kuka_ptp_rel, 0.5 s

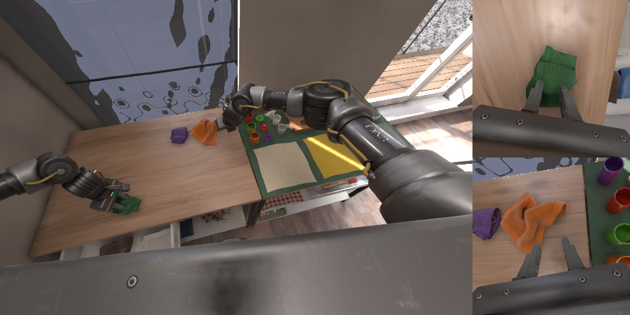R joints 77 6 -102 65 -45 -26 124, 687 -8 835, 51 20 -84, 32 -95 -3, 37. L joints 52 64 -82 105 -67 -22 24, 385 438 751, 2 0 -100, -98 18 -2, 29. Torso joints 754. Base. Head -6 57. Camera 120 -7 1436, 54 -5 -84, -10 -99 0

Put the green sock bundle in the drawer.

L: PTP_REL {A1 -4.07, A2 4.28, A3 0.40, A4 6.13, A5 1.98, A6 -1.80, A7 13.14}
